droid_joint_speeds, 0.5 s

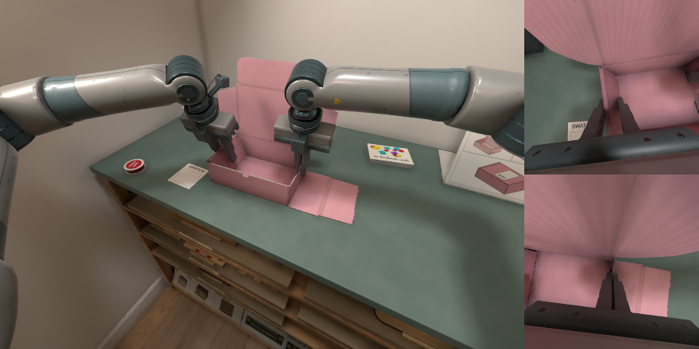R joints 102 13 -94 97 -93 89 -84, 624 12 35, 25 -5 -97, -21 -98 0, 2. L joints 99 50 -88 115 81 -82 54, 633 230 45, 37 -9 -93, -22 -98 1, 28. Torso joints 549. Base. Head 12 40. Camera 136 19 423, 75 16 -65, 21 -98 0

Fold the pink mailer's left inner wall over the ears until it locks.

[0.00, 0.00, 0.00, 0.00, 0.00, 0.00, 0.00, 1.00, -0.01, 0.02, 0.00, -0.02, 0.01, 0.01, -0.03, 0.88, 0.000, 0.000, 0.000, 0.000, 0.00, 0.00]
